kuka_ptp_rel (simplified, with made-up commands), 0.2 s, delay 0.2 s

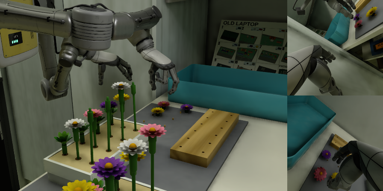R joints 81 19 -72 85 -134 97 -79, 616 69 95, 0 0 -100, 92 -38 0, 54, tips 13 16 134, 25 86 136, 7 86 136, -11 44 71. L joints -1 7 -45 139 -51 -110 26, 396 208 71, 11 37 -92, -95 -24 -21, 104, tips 9 10 133, 25 -112 135, 6 -113 135, -11 -113 131. Torso joints 715. Base. Camera 769 -1013 459, -19 92 -34, 98 20 -1

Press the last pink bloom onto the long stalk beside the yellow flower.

R: PTP_REL {A1 -0.18, A2 -0.50, A3 -0.27, A4 -0.70, A5 -0.27, A6 -0.41, A7 0.02}
R: GRIP(54.6)
